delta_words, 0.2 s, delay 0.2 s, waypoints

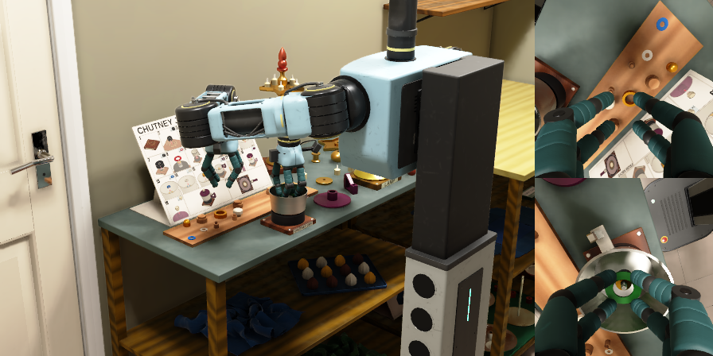R 49 795 1943, -1 100 0, 41 0 -91, 14, tips 19 -15 131, 19 15 131, -19 16 131, -19 -16 131. L -122 759 1940, 0 100 0, -99 0 10, 20, tips 19 18 131, 19 -18 131, -19 -18 131, -19 18 131. Base. Camera 887, 0 36 93, 100 1 0

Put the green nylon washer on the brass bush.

R down 12 tipaway 0 close 14t499506498i500490497m500491497r500510497 L up 1 open 1t500500500i500500500m500500500r500500500 B500500500
